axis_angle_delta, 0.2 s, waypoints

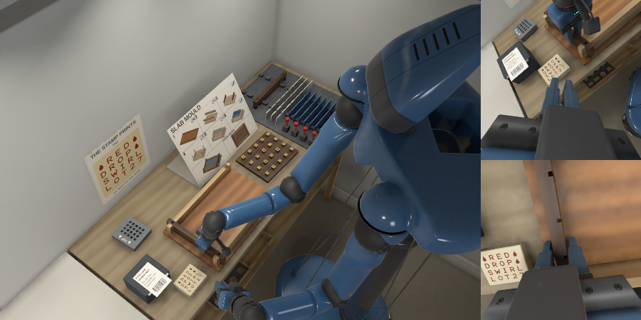R 557 18 57, 18 -12 -97, -57 -82 0, 26. L 489 222 173, 44 -65 -62, -88 -18 -45, 10. Base. Camera 436 804 1580, 0 -62 -79, -100 -2 2

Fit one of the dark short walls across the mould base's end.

right position: 0.1 0.0 0.0; rotation: -0.14 -0.44 -0.89 0.1; gripper: 3.2
left position: 0.0 0.0 0.0
base: 0.0 0.0 0.0
